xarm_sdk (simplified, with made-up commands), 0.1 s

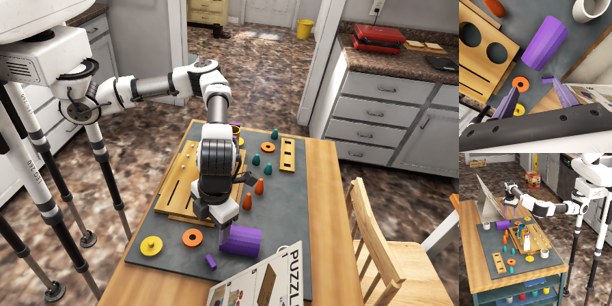R 681 -249 111, 0 0 -100, 76 -65 0, 69. Base. Camera 748 -619 672, -9 75 -66, 98 17 7
arm.set_servo_cartesian([681.2, -248.6, 110.9, -179.9, 0.1, 49.2])
arm.set_gripper_position(535)
base.move(0.0, 0.0, 0.0)

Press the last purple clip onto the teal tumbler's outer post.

arm.set_servo_cartesian([681.9, -276.2, 77.2, -180.0, 0.1, 44.9])
base.move(-0.1, 0.0, 0.0)
